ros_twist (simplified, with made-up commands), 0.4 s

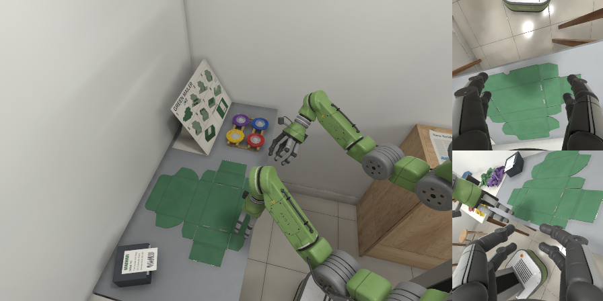R 548 -204 200, 20 74 -65, 63 -60 -49, 40, tips 18 -28 146, 18 28 147, -18 28 147, -18 -28 147. L 535 35 128, 9 -1 -100, -1 100 -1, 126, tips 18 74 147, 18 -74 147, -18 -74 147, -18 74 147. Base. Camera 381 453 1016, 34 -55 -77, -86 -51 -1

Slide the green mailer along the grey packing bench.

right_twist: {linear: {x: 0.004, y: -0.010, z: -0.004}, angular: {x: 0.01, y: 0.00, z: 0.00}}
right_gripper: {position: 0.040}
right_thumb: {thumb_x: 0.000, thumb_y: 0.000, thumb_z: 0.000}
right_index: {index_x: 0.000, index_y: 0.000, index_z: 0.000}
right_middle: {middle_x: 0.000, middle_y: 0.000, middle_z: 0.000}
right_ring: {ring_x: 0.000, ring_y: 0.000, ring_z: 0.000}
left_twist: {linear: {x: 0.004, y: -0.010, z: 0.000}, angular: {x: 0.01, y: 0.00, z: 0.00}}
left_gripper: {position: 0.126}
left_thumb: {thumb_x: 0.000, thumb_y: 0.000, thumb_z: 0.000}
left_index: {index_x: 0.000, index_y: 0.000, index_z: 0.000}
left_middle: {middle_x: 0.000, middle_y: 0.000, middle_z: 0.000}
left_ring: {ring_x: 0.000, ring_y: 0.000, ring_z: 0.000}
cmd_vel: {linear: {x: 0.139, y: -0.201}, angular: {z: 0.297}}
